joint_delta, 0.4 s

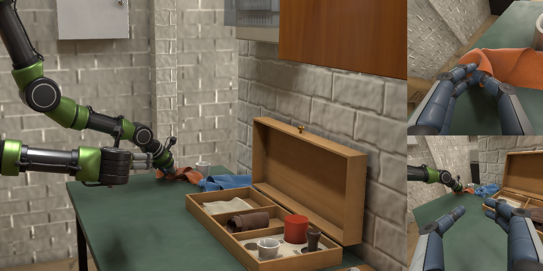R joints 5 -21 102 81 -90 -2, 416 -38 210, 69 69 -21, 71 -70 0, 34, tips 0 -26 145, 12 25 147, -12 25 146. L joints 10 13 57 -1 -26 95, 626 404 36, 37 72 -59, 60 -67 -44, 0, tips 0 4 145, 12 -6 149, -12 1 145. Torso joints 772. Base. Camera 101 -1365 586, 34 91 -23, 94 -35 0

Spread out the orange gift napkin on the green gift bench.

R500500500500500500501t500500500i500500500m500500500 L503478567521446474500t500476485i500524487m500516491 B500500500
